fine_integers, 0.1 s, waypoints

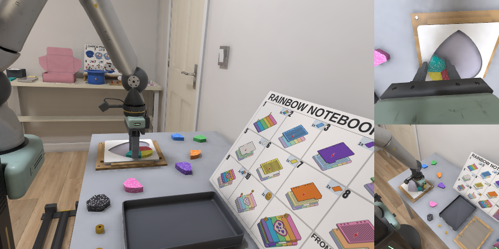R 25 -376 35, 0 0 -100, 100 7 0, 46. Base. Camera -684 -317 349, 91 -29 -29, -28 -96 8
2468,-37614,3473,-21438,-22937,9,4599,0,0,0

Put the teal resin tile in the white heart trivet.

2431,-37570,3546,-21435,-22940,9,5099,5,20,1
